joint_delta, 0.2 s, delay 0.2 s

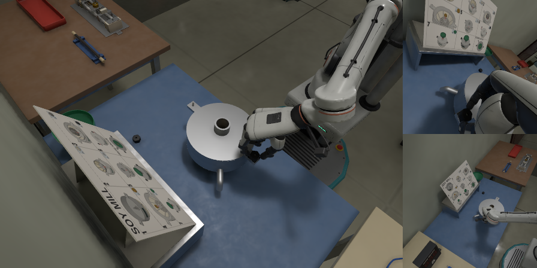R joints -20 7 105 -60 71 68, 614 74 162, 0 0 -100, 64 -77 0, 17, tips 21 40 176, 22 92 178, 10 63 99, -14 58 88, -31 58 79. Torso joints 344. Base. Camera 1032 284 888, -37 -42 -83, -78 62 4

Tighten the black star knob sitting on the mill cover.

R500500499501501499489t478509500i521491500m500500499r500500500l500500500 B500500500
